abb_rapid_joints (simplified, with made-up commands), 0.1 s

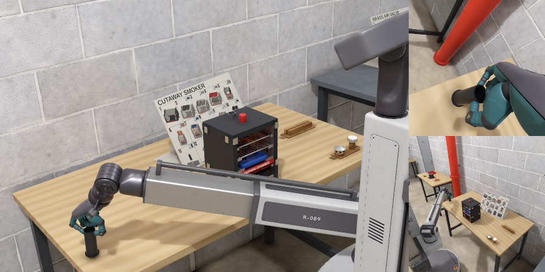R joints -48 100 264 -16 -70 18, 625 592 72, 0 -13 -99, 87 49 -6, 7, tips 16 26 105, 20 68 104, 6 29 83, -8 28 66, -17 30 58. Torso joints 448. Base. Camera -634 1067 959, 74 -53 -41, -60 -80 -6
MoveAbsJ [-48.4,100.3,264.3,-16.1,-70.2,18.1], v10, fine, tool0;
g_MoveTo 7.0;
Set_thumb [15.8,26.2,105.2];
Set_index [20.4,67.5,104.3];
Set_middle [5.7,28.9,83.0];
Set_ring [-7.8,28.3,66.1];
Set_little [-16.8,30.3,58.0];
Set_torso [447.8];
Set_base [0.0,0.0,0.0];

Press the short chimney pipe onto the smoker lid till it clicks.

MoveAbsJ [-47.7,103.1,264.1,-14.8,-72.3,16.0], v200, fine, tool0;
g_MoveTo 0.0;
Set_thumb [19.8,50.3,92.2];
Set_index [21.7,46.3,91.9];
Set_middle [6.0,28.9,82.6];
Set_ring [-8.0,28.3,64.4];
Set_little [-16.3,30.4,58.8];
Set_base [0.0,-0.1,0.0];
